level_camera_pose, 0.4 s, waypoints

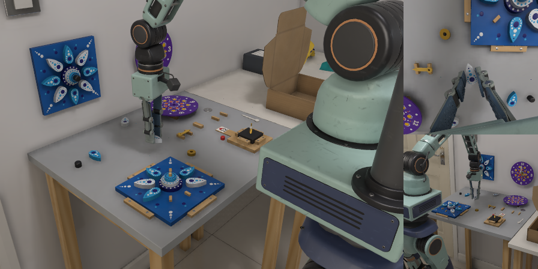R -124 500 921, 0 100 1, -42 1 -91, 25. Camera 562, 1 48 88, 100 -2 0
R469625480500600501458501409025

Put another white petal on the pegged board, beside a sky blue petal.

R476618454500600500424500435017
